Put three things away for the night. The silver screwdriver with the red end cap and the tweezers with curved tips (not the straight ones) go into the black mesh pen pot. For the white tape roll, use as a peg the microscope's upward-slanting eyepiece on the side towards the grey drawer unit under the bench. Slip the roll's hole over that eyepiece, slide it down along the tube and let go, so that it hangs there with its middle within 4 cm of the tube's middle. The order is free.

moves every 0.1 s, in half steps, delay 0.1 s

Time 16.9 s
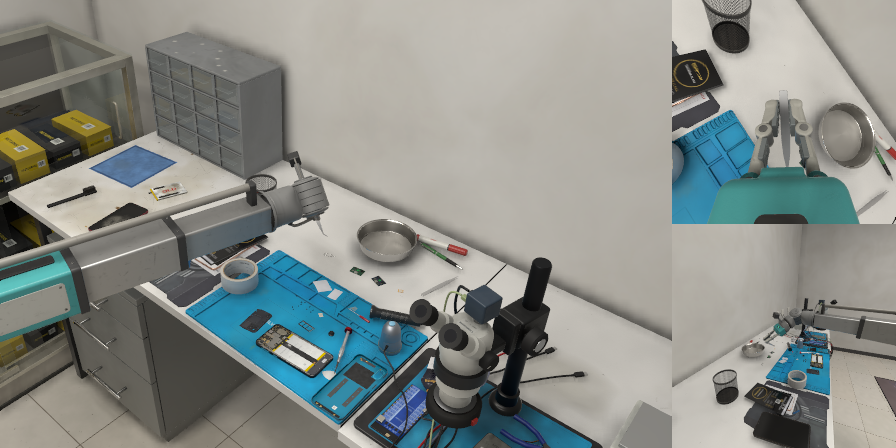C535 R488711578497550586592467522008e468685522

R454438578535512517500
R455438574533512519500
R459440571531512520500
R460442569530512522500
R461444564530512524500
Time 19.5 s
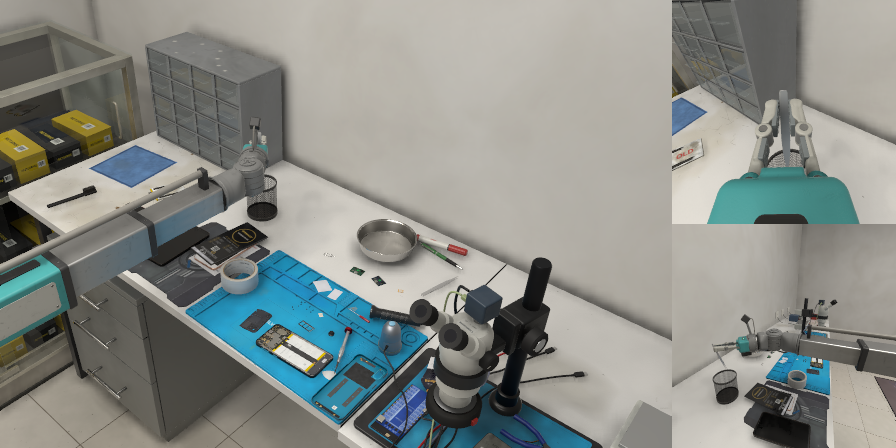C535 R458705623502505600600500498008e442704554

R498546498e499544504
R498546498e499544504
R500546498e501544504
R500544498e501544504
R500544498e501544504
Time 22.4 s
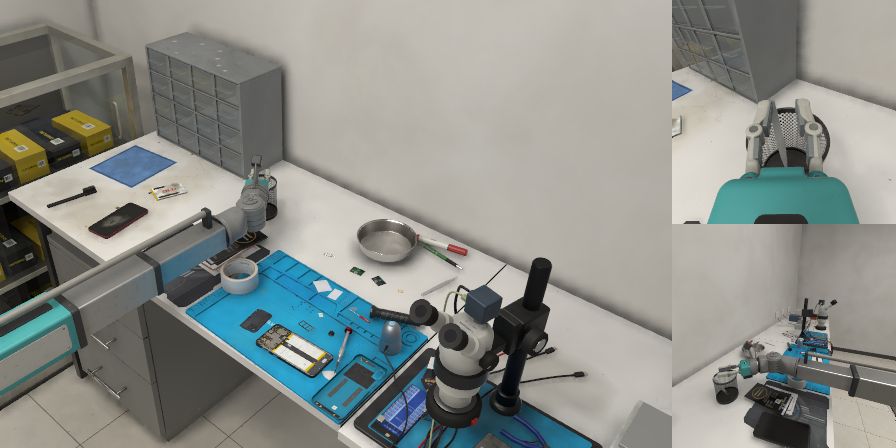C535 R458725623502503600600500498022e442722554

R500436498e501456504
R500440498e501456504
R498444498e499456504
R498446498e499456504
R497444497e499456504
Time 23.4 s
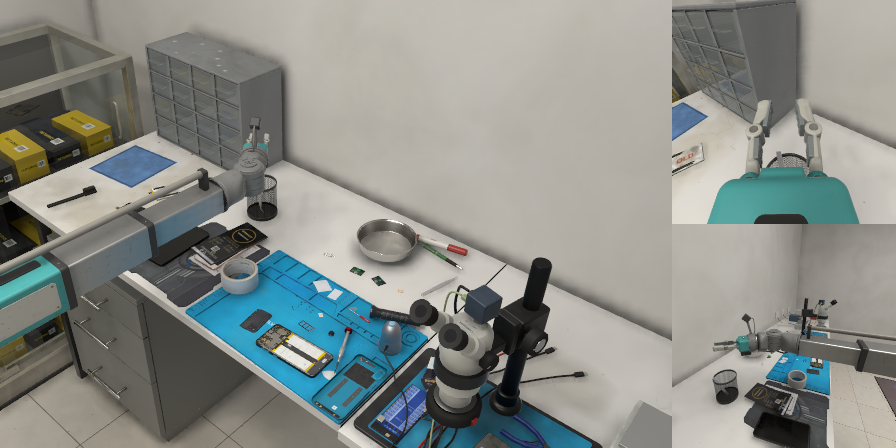C535 R458699623502501600600500498022e442696554

R500444498e501456504
R499448496e501456504
R497456497e499456504
R498470498e499468504
R498484498
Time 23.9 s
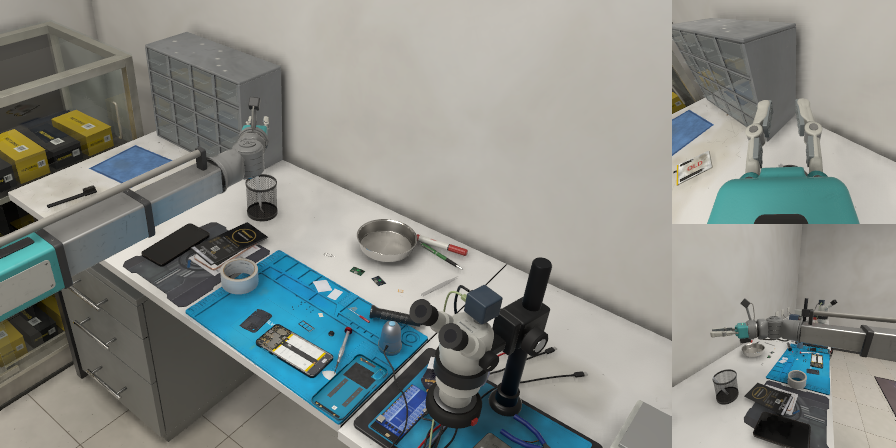C535 R458687623502503600600500498022e442685554

hold
hold
hold
R508506482493498497497
R518520461484494493500
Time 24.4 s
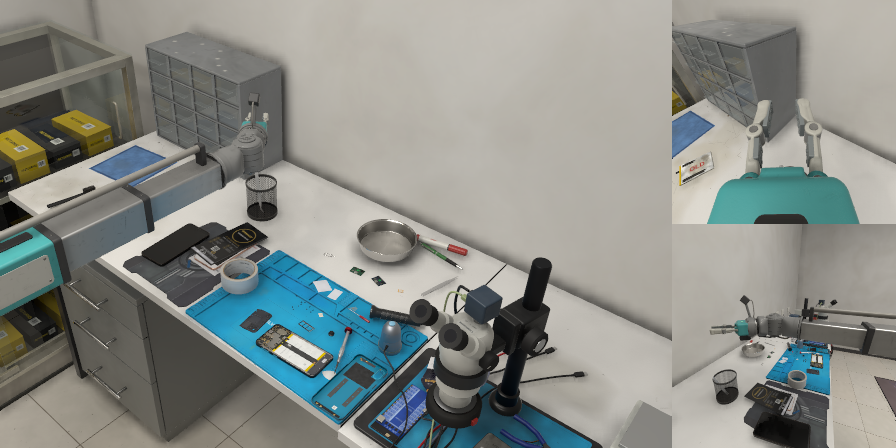C535 R459688622501505600600499499022e442685553

R529536440475492491500
R538548426469492491500
R544554416465492492500
R544556414463494492500
R544554416462496494500
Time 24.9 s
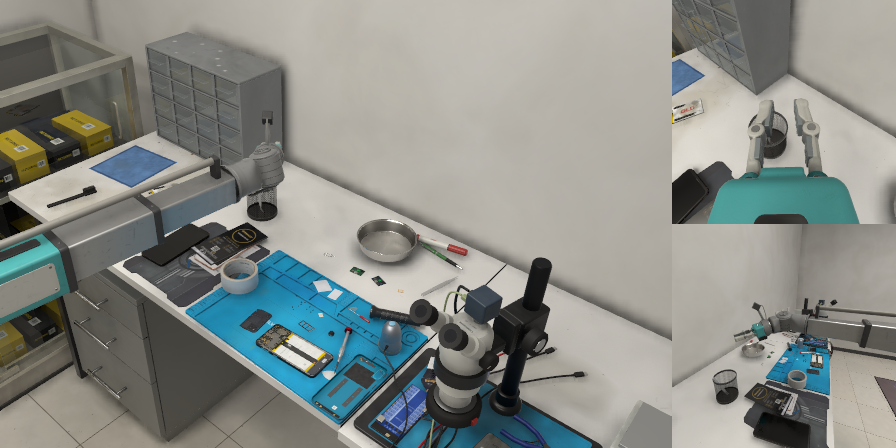C535 R469701602496532595599492507019e454685538

R546552416462498496500
R548552413463500498500
R545550412465502500500
R545548412465504500500
R545544410463504500500
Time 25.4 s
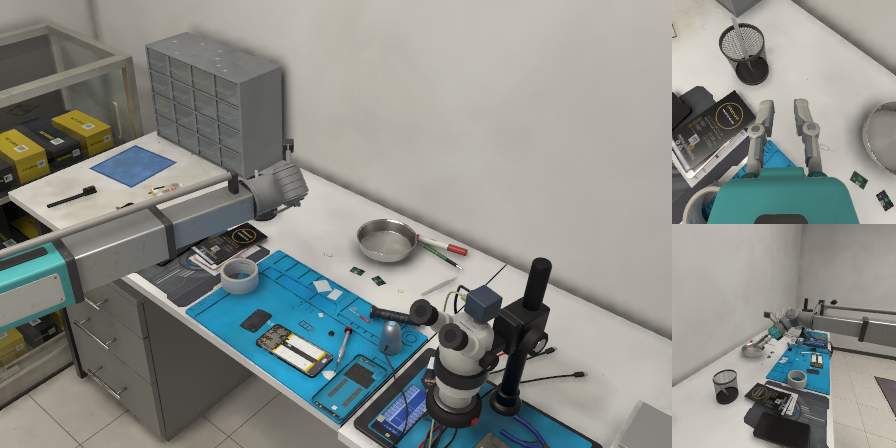C535 R482715579497561579599494509019e464685524

R546540407464506502500
R546538405466508502500
R544536406466508502500
R544532404464510504500
R541528402464512504500
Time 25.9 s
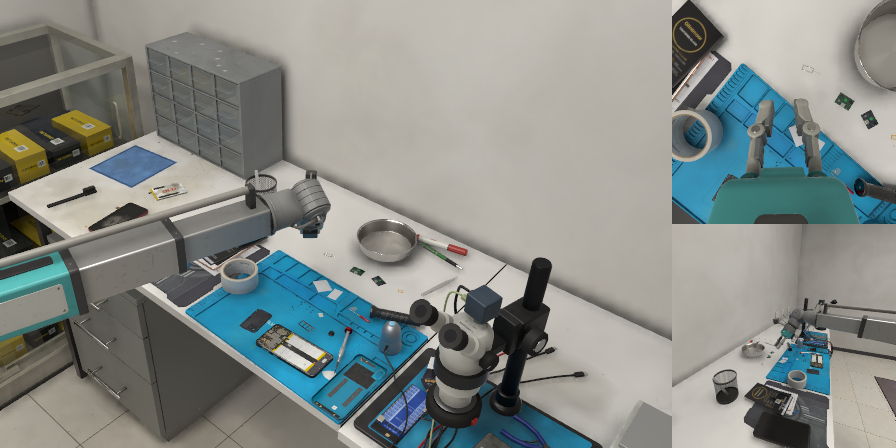C535 R495726553499583555600499503019e474685512

R541524400466512502500
R537520401466512502500
R535514402464514504500
R534508400464516504500
R538506397466516504500
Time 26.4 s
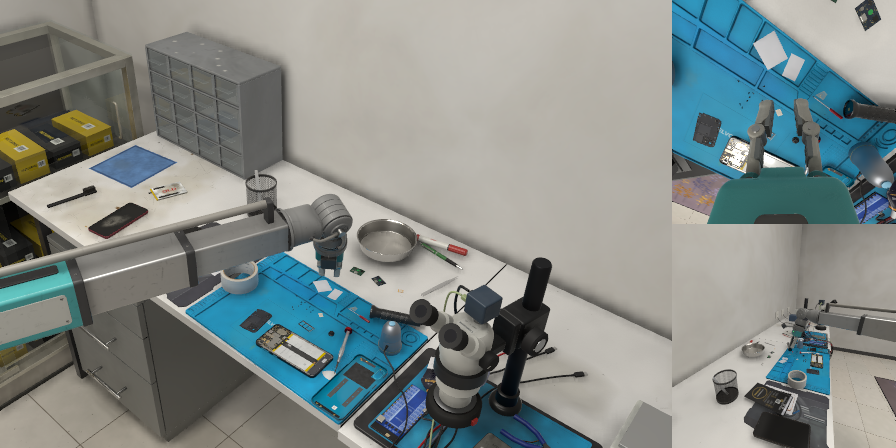C535 R506733526501597525599502490019e483685501

R534502400466516504500
R530496407468518503500
R520494428476514501500
R514492452484508500500
R505492478492504500500
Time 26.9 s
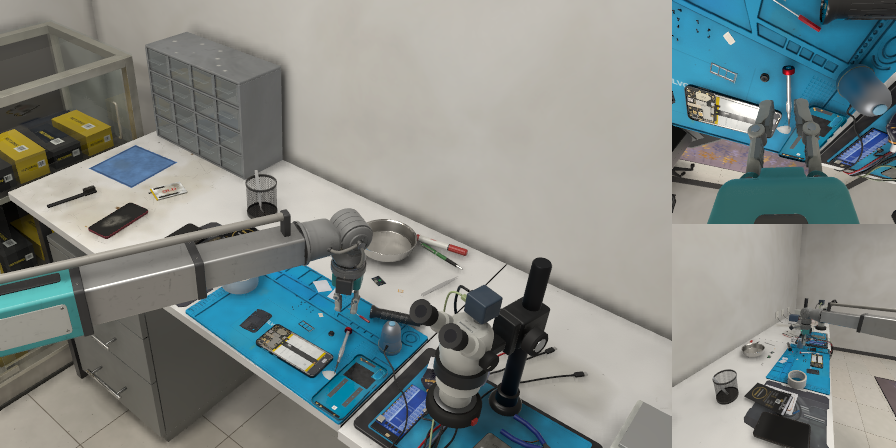C535 R513735504500600501597500477019e490685493

R501490494
hold
hold
R498494500
R498508500e511516502
R500526498e511534502
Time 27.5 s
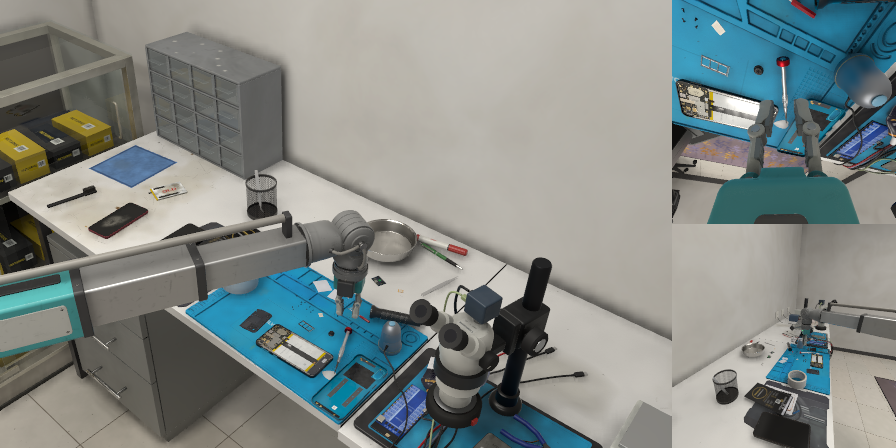C535 R514736504500600500597500476019e490686493

R500540498e511544502
R500546498e511546502
R498548500e509544502
R498546500e509544502
R498536498e509544502
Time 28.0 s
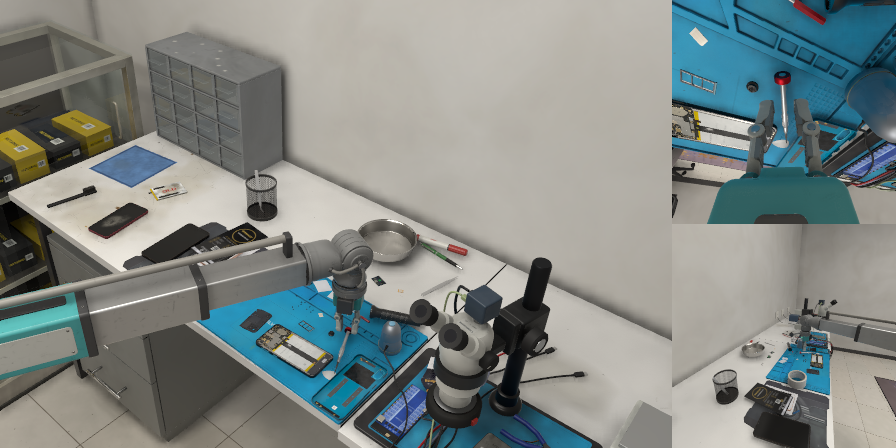C535 R514749504500600500597500476019e490699493

R498520498e509528502
R500500498
hold
hold
hold
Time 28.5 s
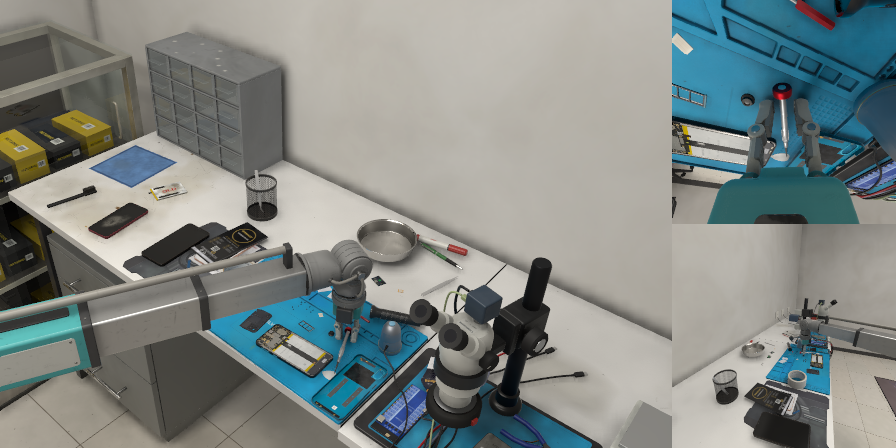C535 R514752504500600500597500476019e490702492

R498490498500500500481
hold
hold
hold
hold
hold
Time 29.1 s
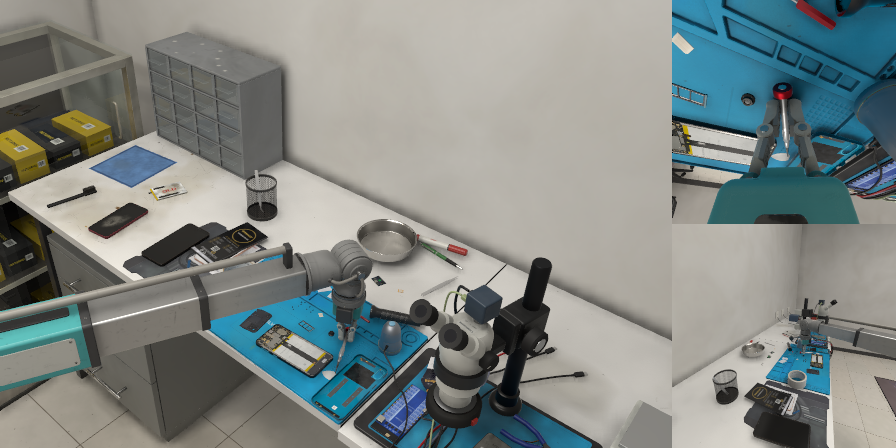C535 R514752504500600500597500476006e490702492

hold
hold
R500488498
R500478498e509486502
R498462500e509472502
R498446500e509460502
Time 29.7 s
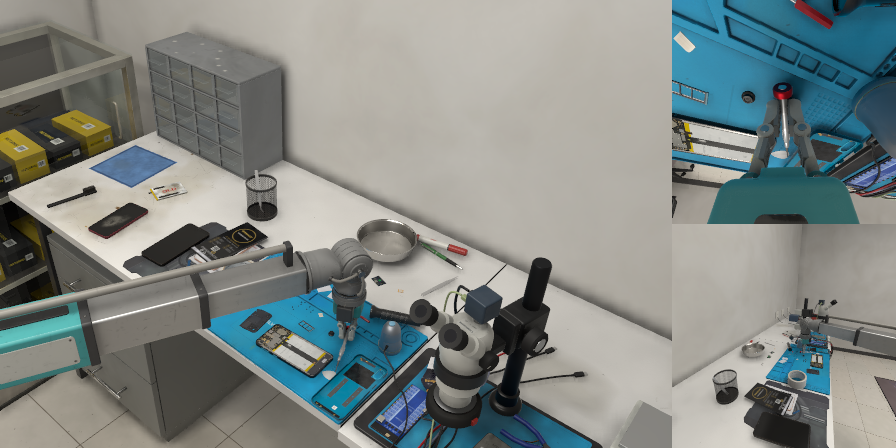C535 R514749504500600500597500476006e490700493

R498436498e509456502
R500434498e508456500
R500434498e508456500
R498436498e509456502
R498446498e509456502
